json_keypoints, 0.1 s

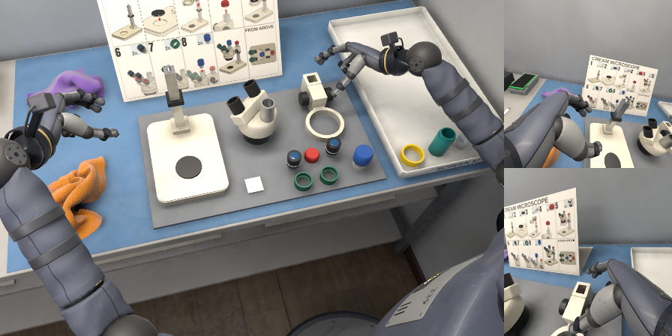R 601 -333 891, 31 67 -67, 91 -42 0, 94, tips 15 -8 124, 24 101 125, 7 101 126, -10 41 66, -22 39 59. L 687 184 1047, -9 -74 -67, -99 13 0, 56, tips 15 -12 124, 24 -82 125, 7 -82 125, -10 -40 66, -21 -39 59. Base. Camera 158 287 1671, 39 -34 -86, -63 -78 2
{"right": {"points": [562.8, -413.8, 970.9, 549.0, -308.8, 890.8, 652.1, -357.0, 890.6], "thumb": [15.3, -7.7, 124.2], "index": [24.0, 101.2, 125.4], "middle": [6.7, 100.9, 125.5], "ring": [-10.0, 40.5, 66.0], "little": [-21.6, 39.2, 59.5]}, "left": {"points": [698.4, 272.7, 1126.9, 649.7, 188.7, 1046.9, 724.7, 179.1, 1047.0], "thumb": [14.9, -11.8, 124.4], "index": [23.8, -82.5, 125.3], "middle": [6.8, -82.3, 125.3], "ring": [-9.8, -40.4, 65.7], "little": [-21.5, -39.1, 59.5]}, "base": [0.0, 0.0, 0.000]}

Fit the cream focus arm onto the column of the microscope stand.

{"right": {"points": [564.7, -411.2, 966.9, 550.9, -306.4, 886.6, 653.8, -354.5, 886.4], "thumb": [15.4, -7.6, 124.3], "middle": [6.7, 101.1, 125.5], "little": [-21.4, 39.2, 59.2]}, "left": {"points": [698.2, 272.6, 1126.6, 649.3, 188.5, 1046.7, 724.7, 178.9, 1046.8], "thumb": [15.0, -11.4, 124.4], "index": [23.8, -82.3, 125.8], "middle": [6.8, -82.4, 125.4], "ring": [-10.1, -40.5, 65.9], "little": [-21.4, -38.9, 60.0]}}
